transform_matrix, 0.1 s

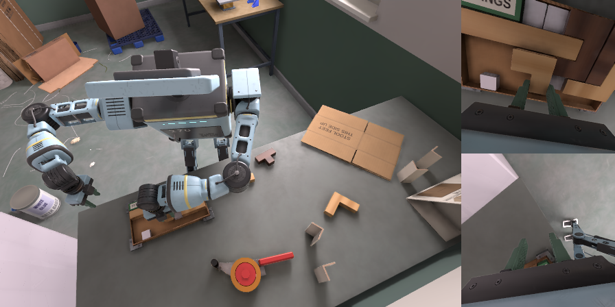R 373 -422 902, 0 -1 -100, -100 0 0, 44. L 444 -112 852, 0 0 -100, -34 94 0, 34. Base. Camera 743 202 1731, -56 -4 -82, 3 100 -6
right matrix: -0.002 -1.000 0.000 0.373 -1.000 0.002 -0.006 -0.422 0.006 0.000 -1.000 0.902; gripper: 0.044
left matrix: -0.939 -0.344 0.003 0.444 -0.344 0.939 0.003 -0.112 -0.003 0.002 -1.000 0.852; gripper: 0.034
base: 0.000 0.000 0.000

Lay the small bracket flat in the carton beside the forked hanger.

right matrix: -0.002 -1.000 0.001 0.373 -1.000 0.002 -0.006 -0.422 0.006 -0.001 -1.000 0.902
left matrix: -0.939 -0.344 0.002 0.443 -0.344 0.939 0.002 -0.112 -0.003 0.001 -1.000 0.847; gripper: 0.000
